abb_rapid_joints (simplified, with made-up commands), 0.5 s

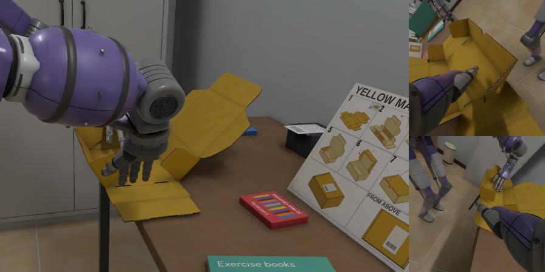R joints 42 73 -33 98 98 -69 -73, 383 -360 835, -3 -17 -98, 12 98 -17, 27, tips 55 104 74, 26 139 103, 4 154 102, -18 145 97. L joints 67 39 -63 101 57 -72 -36, 456 123 786, 12 35 -93, -9 93 34, 30, tips 56 -104 74, 27 -144 97, 4 -153 102, -17 -142 101. Torso joints 440. Base. Camera 233 -993 1172, 37 88 -31, 93 -36 8
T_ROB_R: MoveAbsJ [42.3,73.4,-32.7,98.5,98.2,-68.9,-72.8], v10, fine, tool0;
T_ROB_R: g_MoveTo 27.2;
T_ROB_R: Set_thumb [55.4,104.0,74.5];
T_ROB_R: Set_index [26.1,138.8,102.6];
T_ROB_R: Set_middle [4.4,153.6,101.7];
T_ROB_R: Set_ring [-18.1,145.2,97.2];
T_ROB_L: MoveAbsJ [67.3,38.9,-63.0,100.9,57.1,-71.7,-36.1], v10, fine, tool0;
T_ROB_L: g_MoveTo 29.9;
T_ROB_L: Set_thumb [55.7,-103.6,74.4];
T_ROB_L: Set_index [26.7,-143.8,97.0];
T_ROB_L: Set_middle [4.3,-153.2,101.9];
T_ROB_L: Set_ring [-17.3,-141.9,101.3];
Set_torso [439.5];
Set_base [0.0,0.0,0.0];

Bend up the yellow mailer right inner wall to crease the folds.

T_ROB_R: MoveAbsJ [37.3,61.3,-32.8,67.1,112.5,-69.0,-114.3], v300, fine, tool0;
T_ROB_R: g_MoveTo 27.8;
T_ROB_R: Set_thumb [56.2,103.5,74.6];
T_ROB_R: Set_index [27.1,143.7,96.5];
T_ROB_R: Set_middle [4.6,153.9,101.6];
T_ROB_R: Set_ring [-18.2,145.2,97.1];
T_ROB_L: MoveAbsJ [68.2,37.5,-64.8,99.2,55.0,-74.8,-35.1], v20, fine, tool0;
T_ROB_L: g_MoveTo 14.9;
T_ROB_L: Set_thumb [56.0,-103.6,74.0];
T_ROB_L: Set_index [26.6,-143.9,97.2];
T_ROB_L: Set_middle [7.4,-134.0,118.4];
T_ROB_L: Set_ring [-17.5,-145.0,97.3];
Set_torso [438.7];
Set_base [-0.1,0.0,0.0];
